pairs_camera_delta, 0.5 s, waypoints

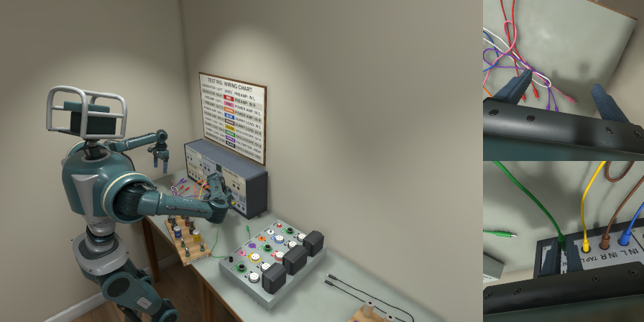R -63 238 1548, 33 70 63, -63 -33 70, 10. L -497 45 1788, -13 94 31, -70 -30 65, 98. Base. Camera 1779, -2 -90 -44

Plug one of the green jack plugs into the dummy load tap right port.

R: position x=+9 y=+12 z=+14 rotation rx=+0.1 ry=-0.1 rz=-0.1 grip=-10 | L: position x=+0 y=+0 z=+0 rotation rx=+0.5 ry=+0.2 rz=-0.2 | base forward=+0 left=+0 turn_left=+0.0
